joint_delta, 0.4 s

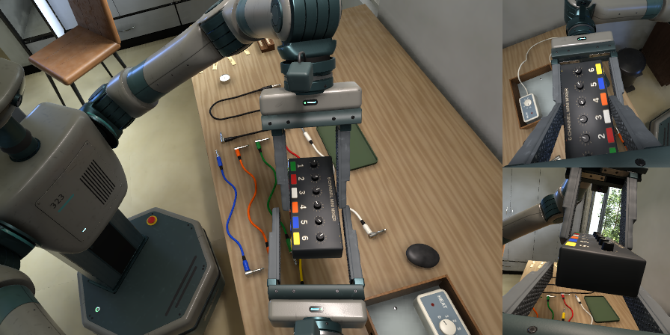R joints 94 19 -75 51 -11 79 -76, 696 32 1078, -34 94 0, 94 34 2, 100. L joints 122 19 -84 59 121 -88 -20, 700 32 1135, 19 -49 -85, -93 -36 0, 70. Torso joints 453. Camera 777 -232 1601, -33 50 -80, 91 38 -14

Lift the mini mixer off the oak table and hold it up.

R500501500501500499500500 L485512504531494515504490
